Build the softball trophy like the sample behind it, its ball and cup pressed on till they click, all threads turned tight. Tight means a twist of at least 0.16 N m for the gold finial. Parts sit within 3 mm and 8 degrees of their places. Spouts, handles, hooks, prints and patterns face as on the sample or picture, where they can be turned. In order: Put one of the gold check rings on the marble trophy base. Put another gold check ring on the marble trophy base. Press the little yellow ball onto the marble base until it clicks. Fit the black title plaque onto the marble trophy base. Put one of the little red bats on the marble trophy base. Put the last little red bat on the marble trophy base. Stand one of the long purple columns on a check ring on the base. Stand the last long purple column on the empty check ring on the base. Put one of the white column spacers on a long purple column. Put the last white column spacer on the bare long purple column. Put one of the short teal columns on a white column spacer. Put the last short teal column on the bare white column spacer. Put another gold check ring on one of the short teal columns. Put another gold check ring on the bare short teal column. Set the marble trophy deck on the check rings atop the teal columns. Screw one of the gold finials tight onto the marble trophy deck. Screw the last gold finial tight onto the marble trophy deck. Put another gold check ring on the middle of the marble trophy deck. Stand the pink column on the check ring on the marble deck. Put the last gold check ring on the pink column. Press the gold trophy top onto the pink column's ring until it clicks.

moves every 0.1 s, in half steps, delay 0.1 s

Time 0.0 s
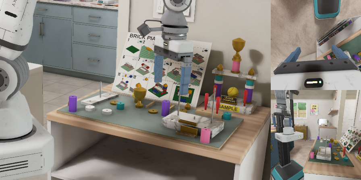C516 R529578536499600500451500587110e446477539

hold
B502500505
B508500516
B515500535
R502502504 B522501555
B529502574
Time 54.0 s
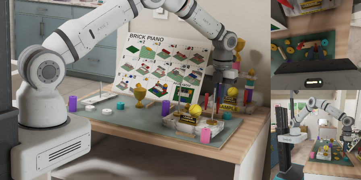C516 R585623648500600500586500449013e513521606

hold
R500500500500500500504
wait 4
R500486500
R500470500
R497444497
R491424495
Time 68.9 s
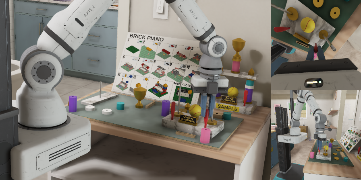C516 R567619601500600500599500511013e501497582

R500500500
hold
hold
hold
R500500500500500500511
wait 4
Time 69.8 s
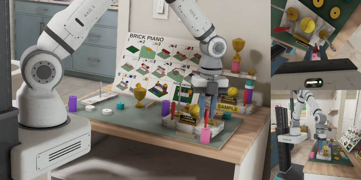C516 R567619601500600500599500511024e501497582

hold
hold
hold
hold
R500486500500500500520
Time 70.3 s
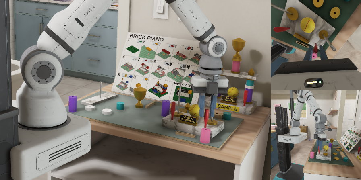C516 R567619601500600500599500511024e501497582

R500470500
R500438500
R497414500
R493404510
R484414523
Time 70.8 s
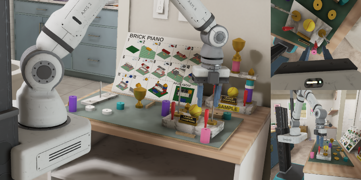C516 R567608601500600500599500511044e495492580

R469430545
R455442565
R442462585
R436480597500498500500
R433502599
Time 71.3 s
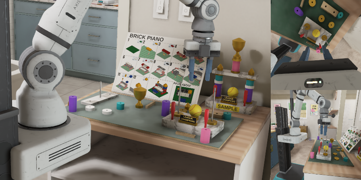C516 R558591614500600500599500511044e484486582

R433518599
R435536595501500501500
R440550589
R451566572
R465574555
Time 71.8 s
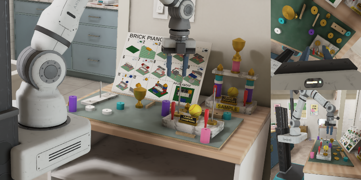C516 R542597639500600499599500511044e479486593

R480580530
R490576513
R497558503
R500536500
R501516499
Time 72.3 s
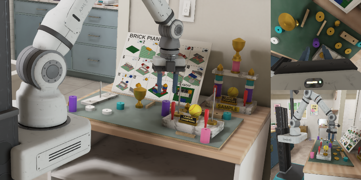C516 R537615646500600499599500511044e484493602

hold
hold
hold
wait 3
R500510500
R500522500
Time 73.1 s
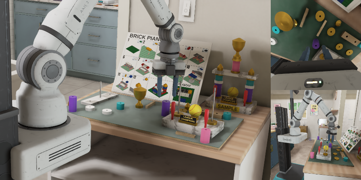C516 R537617646500600500599500512044e485494602

R500534500
R500536500
R500530500
R500520500
hold
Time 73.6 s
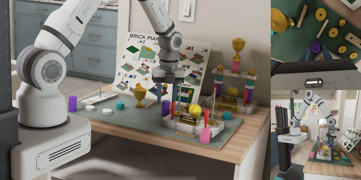C516 R537625646500600500599500512044e488497605

R500504500
hold
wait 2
R499498499500500500479
hold
hold
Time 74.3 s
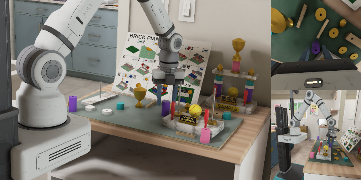C516 R537626646500600500599500512044e489498606

R500500500
hold
hold
hold
R500500500500500500494
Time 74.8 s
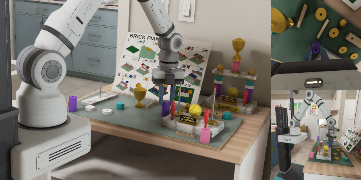C516 R537626646500600500599500512028e489498606

hold
hold
hold
hold
R500488500
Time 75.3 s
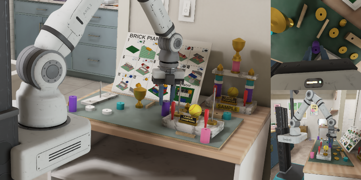C516 R537626646500600500599500512028e489498606

R500472500
R501446499
R501422496
R505404489
R508396480
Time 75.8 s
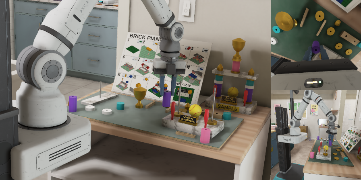C516 R537614646500600500599500512028e485493602

R513396469
R517400461
R521406451
R524412446
R527428443
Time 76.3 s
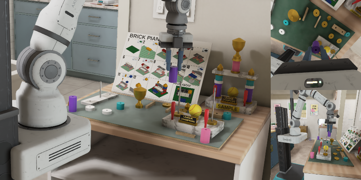C516 R542589637500600500599500511028e476484590

R525446444
R521470454
R517490464
R509506479
R505514489
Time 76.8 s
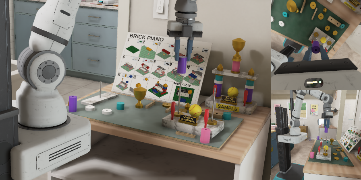C516 R547579625500600500599500511028e473481583

R501512496
hold
hold
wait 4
R499504513
R498512523
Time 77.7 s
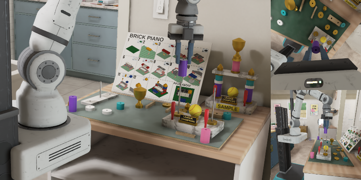C516 R547581624500600500599500511028e474481583

R499520524
R500522514
R500522506
R499520501
R500518500
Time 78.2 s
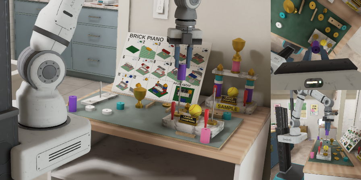C516 R547586628500600500599500511028e476483585

R500514500
R500508500500502500500
hold
hold
R499512499
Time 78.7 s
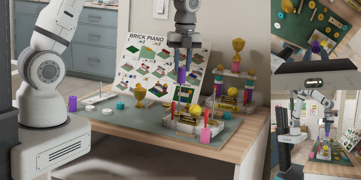C516 R547588628500600500599500511028e477484586

R500524500
R500544500
R500558500
R500566500
R500568500
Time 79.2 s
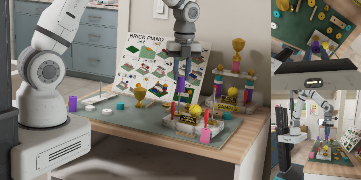C516 R547598628500600500599500511028e480486588

R500566500
R500564500
R500554500
R500542500
R500526500
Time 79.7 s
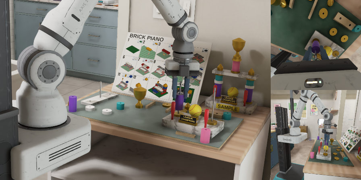C516 R547614628500600500599500511028e488491593

R500516500
R500508500
hold
hold
R500500500500500500512
hold
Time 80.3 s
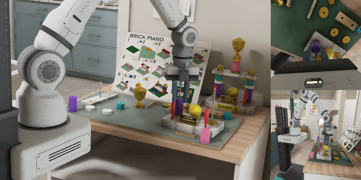C516 R547617628500600500599500511028e490492594

hold
hold
hold
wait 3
R499486499500500500504
R499470499
